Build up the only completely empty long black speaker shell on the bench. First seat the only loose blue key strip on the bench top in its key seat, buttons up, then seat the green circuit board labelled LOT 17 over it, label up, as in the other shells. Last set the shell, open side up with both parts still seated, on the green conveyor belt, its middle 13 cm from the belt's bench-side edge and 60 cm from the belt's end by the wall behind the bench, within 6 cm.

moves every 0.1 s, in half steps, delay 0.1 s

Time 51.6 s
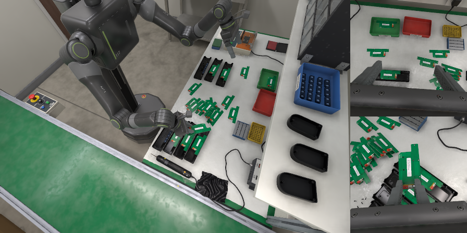C561 R505687336555582515528500404024e415676348 L569644430548585477457500410110e505651476

R437524501502462501500
R438524499500464500500
R436526498500464500500
R435524500500462500500
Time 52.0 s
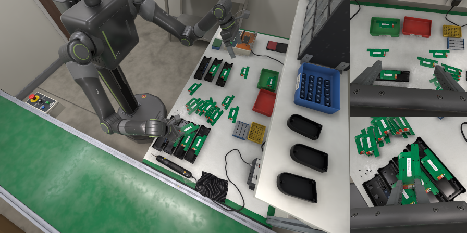C561 R492693336548582531553500415024e403676342 L569644430548585477457500410110e505651476

R435524500500462500500
R435526500500462500500
R437524501500464500500
R438522499500464500500
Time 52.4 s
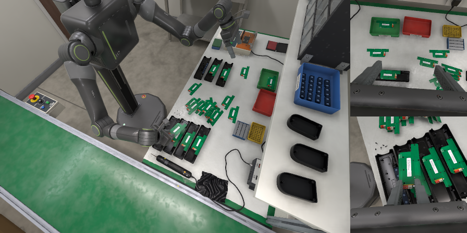C561 R479698335539582542573500432024e393676338 L569644430548585477457500410110e505651476

R442522500500466500500
R457516500500476500500
R473508501500486500500
R487502501499492502500
